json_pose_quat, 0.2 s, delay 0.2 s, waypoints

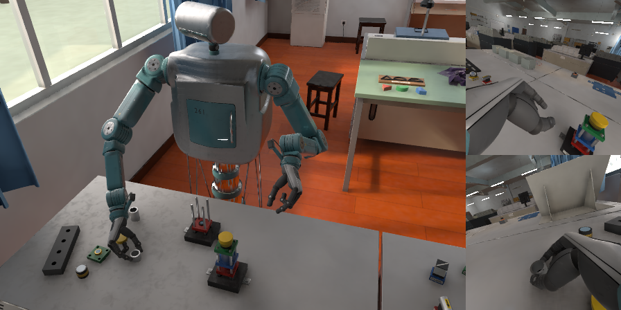R 602 -113 822, 22 81 -54, 96 -26 0, 17, tips 15 23 124, 15 66 125, 7 44 71. L 454 332 1019, 64 -45 -62, -58 -82 0, 11, tips 15 -28 124, 15 -66 125, 6 -44 74. Base. Camera 1293 508 1770, -78 -29 -55, -32 95 -4
{"right": {"position": [0.602, -0.113, 0.822], "rotation": [0.289, -0.698, -0.534, -0.380], "gripper": 0.017, "thumb": [0.015, 0.023, 0.124], "index": [0.015, 0.066, 0.125], "middle": [0.007, 0.044, 0.071]}, "left": {"position": [0.454, 0.332, 1.019], "rotation": [0.133, 0.857, -0.272, 0.418], "gripper": 0.011, "thumb": [0.015, -0.028, 0.124], "index": [0.015, -0.066, 0.125], "middle": [0.006, -0.044, 0.074]}, "base": [0.000, 0.000, 0.000]}

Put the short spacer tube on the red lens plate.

{"right": {"position": [0.602, -0.112, 0.851], "rotation": [0.288, -0.696, -0.537, -0.380], "gripper": 0.002, "thumb": [0.016, 0.041, 0.120], "index": [0.017, 0.051, 0.121], "middle": [0.007, 0.044, 0.067]}, "left": {"middle": [0.006, -0.044, 0.073]}}
